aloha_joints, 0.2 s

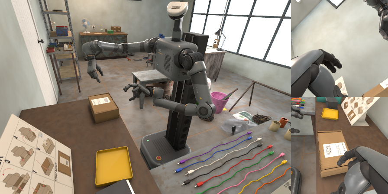R joints 54 58 -40 96 100 -85 -6, 558 -170 181, -42 -1 -91, 51 82 -25, 47, tips 17 3 123, 27 89 125, 6 44 75, -13 40 66. L joints -5 42 -59 121 -94 -70 104, 421 83 147, 92 6 -38, -38 -2 -93, 70, tips 16 -3 124, 27 -90 125, 6 -90 124, -13 -40 66. Torso joints 653. Base. Camera 687 891 614, -38 -78 -49, -91 41 4
[-0.090, 0.727, -1.038, 2.117, -1.633, -1.220, 1.822, 0.73, 0.016, -0.003, 0.124, 0.027, -0.090, 0.125, 0.006, -0.090, 0.124, -0.013, -0.040, 0.066, 0.946, 1.017, -0.694, 1.670, 1.747, -1.486, -0.100, 0.49, 0.017, 0.003, 0.123, 0.027, 0.089, 0.125, 0.006, 0.044, 0.075, -0.013, 0.040, 0.066, 0.653, 0.000, 0.000, 0.000]

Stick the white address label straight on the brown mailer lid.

done
